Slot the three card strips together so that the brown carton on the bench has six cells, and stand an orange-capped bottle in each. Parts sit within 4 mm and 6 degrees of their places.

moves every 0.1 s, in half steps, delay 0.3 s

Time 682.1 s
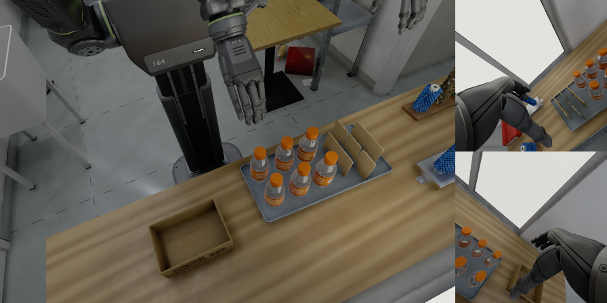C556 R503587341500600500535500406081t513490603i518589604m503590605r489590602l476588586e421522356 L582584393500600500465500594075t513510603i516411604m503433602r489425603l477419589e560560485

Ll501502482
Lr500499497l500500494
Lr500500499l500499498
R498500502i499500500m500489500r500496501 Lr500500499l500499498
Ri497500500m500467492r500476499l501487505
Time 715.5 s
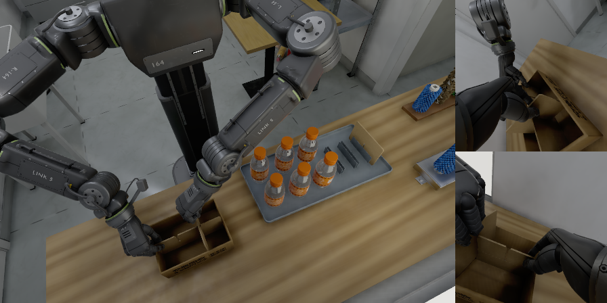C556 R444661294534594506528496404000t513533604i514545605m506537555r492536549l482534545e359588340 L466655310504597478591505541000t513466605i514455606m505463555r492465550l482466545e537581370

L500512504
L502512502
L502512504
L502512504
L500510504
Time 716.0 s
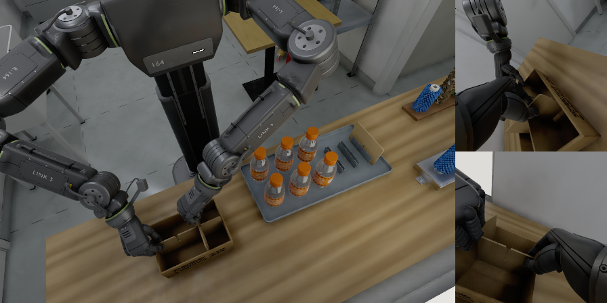C556 R444661294534594506528496404000t513533604i514545605m506537555r492536549l482534545e359589340 L465658310504597478591505541000t513466605i514455606m505463555r492465550l482466545e537585370

L500510504
L500510504t501494498i501506498r500499499
Lt500498499i500502499r500500499
L500500504t500501500i500499500r500501500
Lt500501500i500499500r500500501
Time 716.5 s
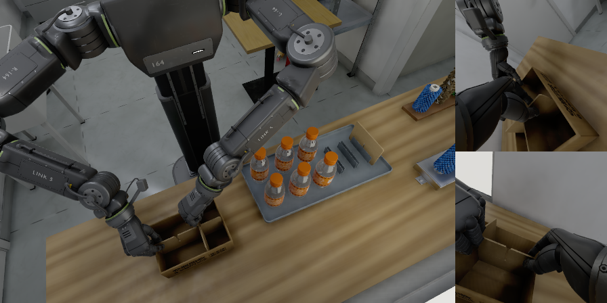C556 R444661294534594506528496404000t513533604i514545605m506537555r492536549l482534545e359589340 L466661310504597478591505541000t513466605i514455606m505463555r492465550l482466545e537586370

Lt500502500i500498500
Lt501503500i500498500
Lt500506500i499494500m500500501r500500501l500500501
Lm500499503r500501502l500501502
Lr500501504l501501503
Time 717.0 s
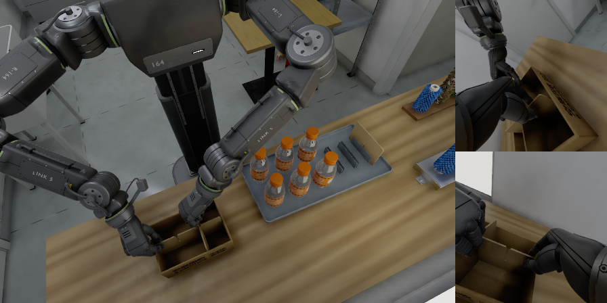C556 R444661294534594506528496404000t513533604i514545605m506537555r492536549l482534545e359589340 L465662310504597478591505541000t512468605i514453606m505463555r492465550l482466545e537587370

Lm500499503r500501504
Rt501505499i501495498 L502496504m500500502l501501502
R502496502t500502500i500498500 L502484504m500500502r500500502
Rt500499500i500501500 L502468504l500500502
Ri500501500 L502438504m500500501l500500501
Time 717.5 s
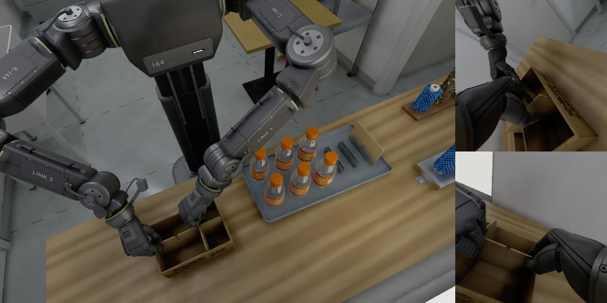C556 R444661294534594506528496404000t513533604i514545605m506537555r492536549l482534545e359589340 L465662310504597478591505541006t512474605i513447606m505462559r492466554l482467548e537587370

R500496504t500498499i500502499 L504412504m500500501l500500501e514444508
Rt500498500i499503500 L518392512
R500496504t500494500i499506500m500500501r500500501l500500501 L539390523m500501501
R496486502t500495500m500500504r500500502l500500502 L571414540500500498500
R492470500r500498505l500500503 L597444554
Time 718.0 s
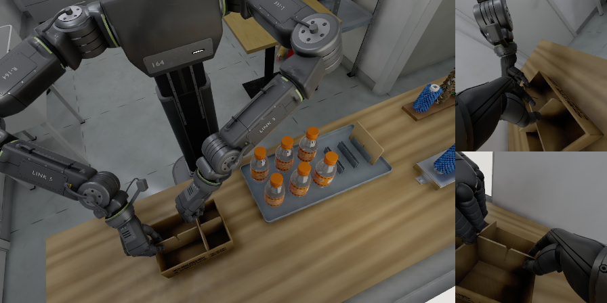C556 R444660294534594506528496404000t513531604i514547605m506537555r492536549l482534545e359588340 L466651310504597478591506541006t512474605i513447606m506462561r492466555l482468550e539582371

R476446495504496494500m500500504 L615474561502502498500m500500501e592488578
R460428489508494488500m500499503 L619490563e590498586
R442418481512490478500r500500502l500500501 L615498561e580506586
R431416476513490472500m499500502l500500501 L607500560502502498500e572508588
R429416470515488468500l500500501 L607500560
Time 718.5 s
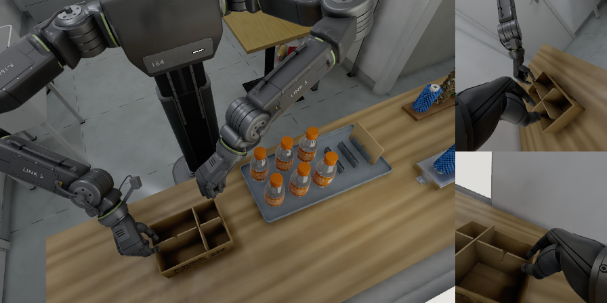C556 R441655293536593507529497404006t513526604i513552605m506537560r492534553l482534548e357586341 L483636319505597478591505540006t512474605i513447606m506463562r492466555l482468550e553572382

R429416468515488466500r500500501l501499502 L611500562502502498500
R441426473513488470500 L619502563
R458442481509490476500 L623502565502502498500
R476464493506492484500 L623502565e538518605
R490482498 L623502565502502498500
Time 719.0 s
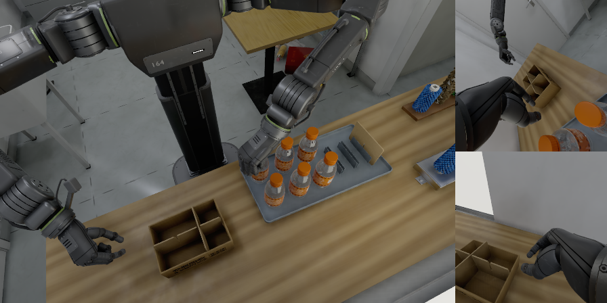C556 R427637287553582520535500406006t513526604i513552605m505537562r492534555l482533549e346579351 L506636331505597478592504539006t512474605i513447606m506463562r492466555l482468550e569573402

L623502565
R500498502 L623502565504502498500
L623502565
L621502565
L621502565502502498500
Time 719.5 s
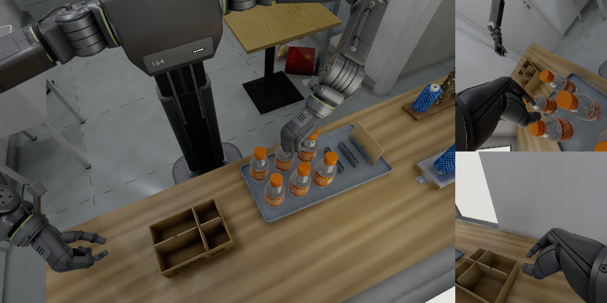C556 R423631285559576525539500408006t513526604i513552605m505537562r492534556l482533550e344580354 L532636345506597478592503538006t512474605i513447606m506463562r492466555l482468550e578578426

L621500565
L623500565
L623502565502500498500
L623504565502500496500
L621510565502502496500
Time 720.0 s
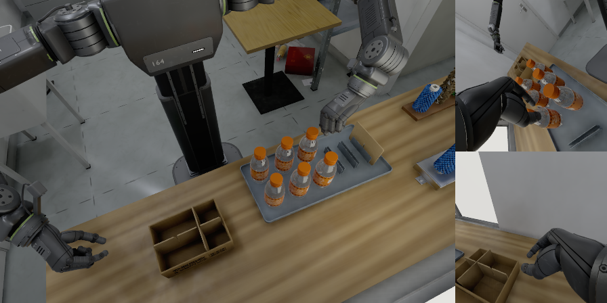C556 R423631285559576525539500408006t513526604i513552605m505537562r492534556l482533550e344580353 L558636358506598479593502537006t512474605i513447606m506463562r492466555l482468550e579581445

L607526558
L587554546
L557566533
L530560519502500498500
L512538510
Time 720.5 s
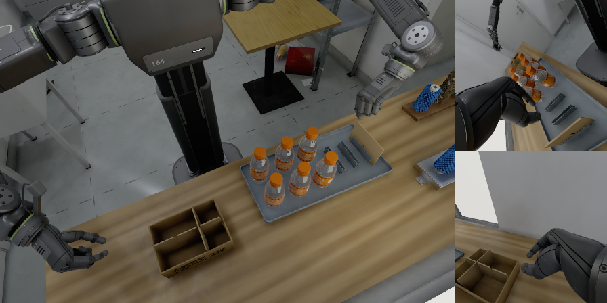C556 R423631285559577525539500408006t513526604i513552605m505537562r492534556l482533550e344580353 L583639371507598480593501536006t512474605i513447606m506463562r492466555l482468550e578582453

L502518504
hold
hold
hold
hold
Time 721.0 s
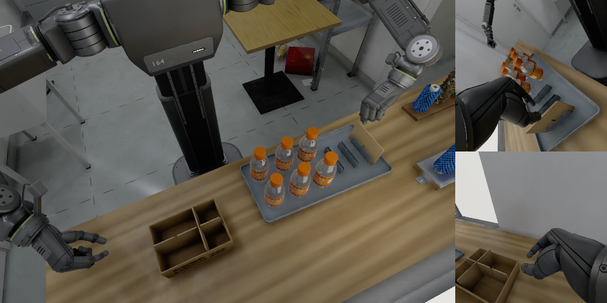C556 R423631285559577525539500408006t513526604i513552605m505537562r492534556l482533550e344580353 L589648374507598480593500536006t512474605i513447606m506463562r492466555l482468550e578584452

hold
R498500502 L498498500
R496502502 L496498500
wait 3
L498500502
L500510502
L500524500
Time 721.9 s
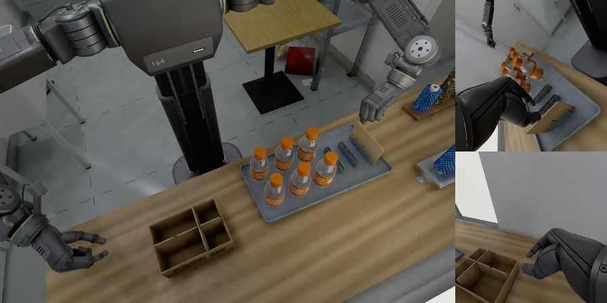C556 R423631285559577525539500408006t513526604i513552605m505537562r492534556l482533550e344580353 L588648373508598480593500536006t512474605i513447606m506463562r492466555l482468550e578584452

L500546500
L498562500t500496500i500505500
L500560502t500494500i501507500
L498546502i501507500
L500526504t500494500i501507499
Lt500495500i501505499
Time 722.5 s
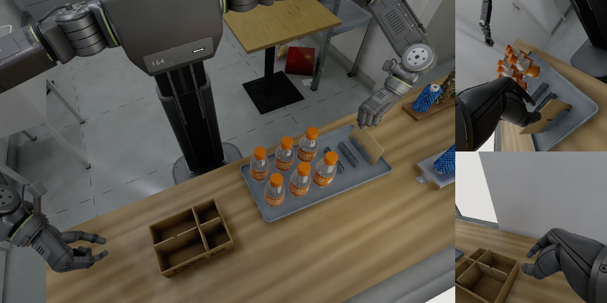C556 R423631285559577525539500408006t513526604i513552605m505537562r492534556l482533550e344580353 L589653373508598480593500536006t512474605i513447606m506463562r492466555l482468550e578585449

L498502502t500498499i500503499
Lt501494498i501507498m500500499r500500499l500500499
Lt501493497i501508497m500500497r500500497l500500498
Lt501492497i501509497
R500498502 Lm500500497l501500498
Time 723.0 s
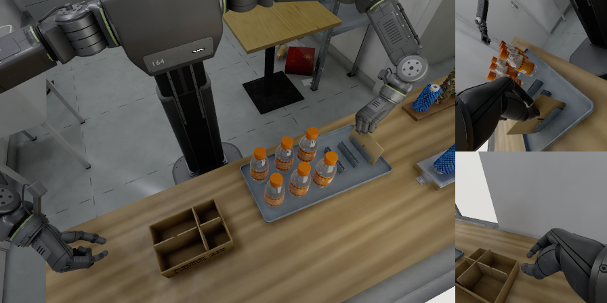C556 R423631285559577525539500408006t513526604i513552605m505537562r492534556l482533550e344580353 L588661373508598480593500536000t512468605i514455606m506463562r492466555l482468550e578587447

L500496502m500500497r500500498l501499498
L500486502r500500498
L500468502
L498438500m500500497r500499498l500500498
L496408500
L488386498
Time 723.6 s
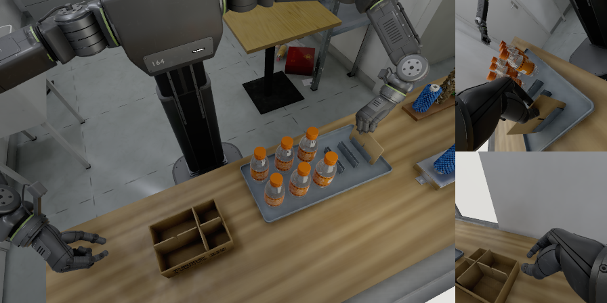C556 R423631285559577525539500408006t513526604i513552605m505537562r492534556l482533550e344580353 L589660373508598481593500536000t512467604i514456606m506463557r492466551l483467546e578586448

L478374492
L458376483
L439386471500498502500
L417406460
L401426452
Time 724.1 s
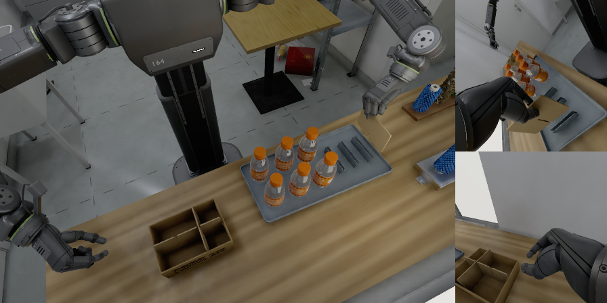C556 R423631285559577525539500408006t513526604i513552605m505537562r492534556l482533550e344580353 L586639372508598480593500536000t512467604i514456606m506463555r492465550l482467545e578583453

L389452446500498502500
Re502502498 L383472445498498504500e505488458
L379486443498498504500e505490448
L375494441498498504500e503486438
L375498441
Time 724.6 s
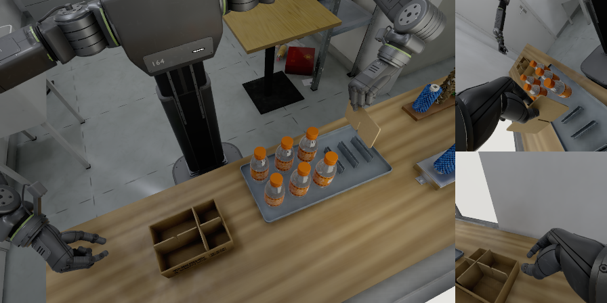C556 R423631285559577525539500408006t513526604i513552605m505537562r492534556l482533550e344580353 L568622363508598481593500537000t512467604i514456606m506463555r492465550l482467545e578581451

L375500441498498502500
L375500441498498502500
L375500441498498504500
L377500441498498504500e486486402
Re504494496 L377500441e478480396
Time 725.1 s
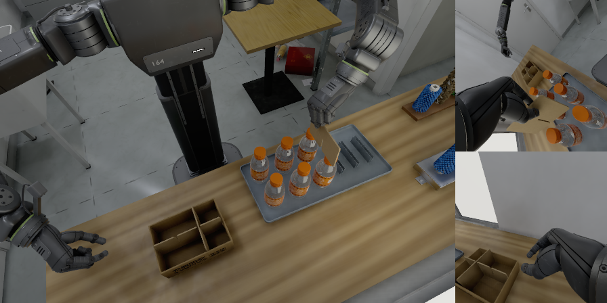C556 R423631285559577525539500408006t513526604i513552605m505537562r492534556l482533550e344581354 L541621349507598481592501539000t512467604i514456606m506463555r492465550l482467545e579578438

L377500441498496502500
L375500441
L377500441498496502500
L377502441
L377502441496498504500e434484391
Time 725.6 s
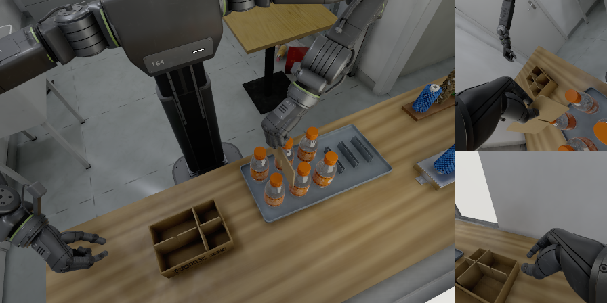C556 R423631285559576525539500408006t513526604i513552605m505537562r492534556l482533550e344581354 L515621336506598480591503541000t512467604i514456606m506463555r492465550l482467545e576575417

L377500441t502492498r499499499l500499500
L377500441496498502500
L377500441498498502500
L377500441498496502500e402496410
L379502441e396498418
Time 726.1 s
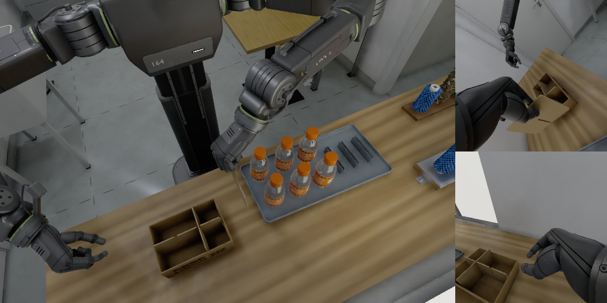C556 R423631285559577525539500408006t513526604i513552605m505537562r492534556l482533550e344580354 L488621323505598480591504542000t512467605i514456606m506463555r492465549l482466544e563571393

L381512443496496502500e392504426
L387528447e395518436
L407554456e407534448
L433574467498498502500e429546464
L464574483e453542477
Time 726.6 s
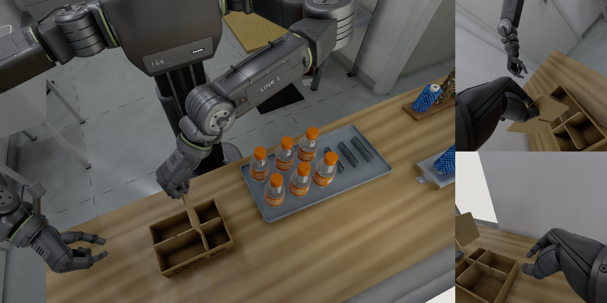C556 R422631285559576525539500408006t513526604i513552605m505537562r492534556l482533550e344580354 L462622310504598480590505544000t513467605i514456606m506463555r491464549l482466544e543570374

L486558492e476534489
L498534500
hold
hold
hold
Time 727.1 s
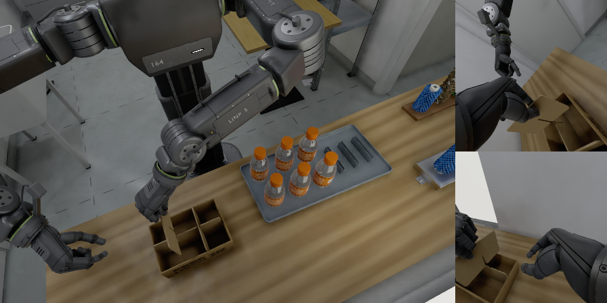C556 R423631285559576525539500408006t513526604i513552605m505537562r492534556l482533550e344580354 L450635304504598479589506545000t513467605i514456606m506463555r491464549l482466544e529577367

hold
hold
hold
L506498504
hold
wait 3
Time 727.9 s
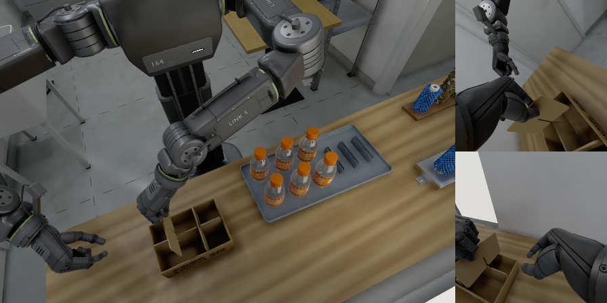C556 R422631285559576525539500408006t513526604i513552605m505537562r492534556l482533550e344580354 L451636304504598479589506545000t513467605i514456606m506463555r491464549l482466544e529578366

L500500504
L500504502498500502500
L500508502496500504500
L502510502494500504500
L502512504494500504500
L502512504
L500512504
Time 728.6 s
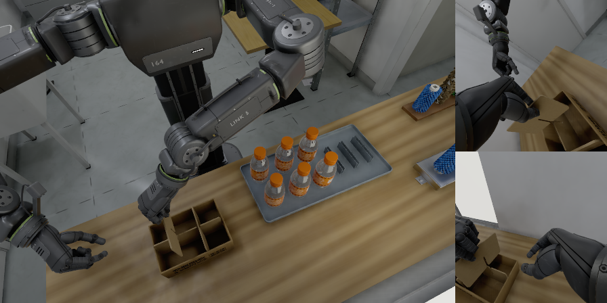C556 R422631285559576525539500408006t513526604i513552605m505537562r492534556l482533550e344580354 L451637304503597478589508545000t513467605i514456606m506463555r491464549l482466544e529579367

L500512502
L500512502
L502512504
L502512504
L502512504
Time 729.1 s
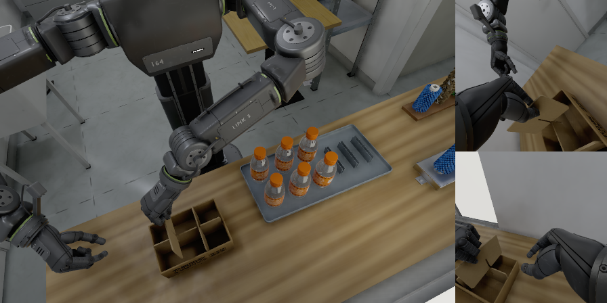C556 R423631285559576525539500408006t513526604i513552605m505537562r492534556l482533550e344580354 L451639304501597476589510545000t513467605i514456606m506463555r491464549l482466544e530581367

L502512504
L500512504
L500510504
L500510502
L502510502
